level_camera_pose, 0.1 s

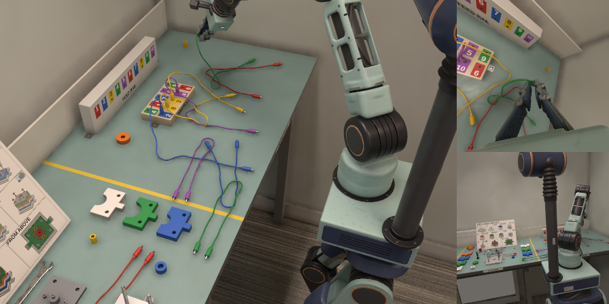R -87 831 1473, -36 78 52, -20 -61 77, 10. Base. Camera 1928, 0 68 74, 100 0 0
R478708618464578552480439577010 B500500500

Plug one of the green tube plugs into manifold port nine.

R468708613462580547506451587000
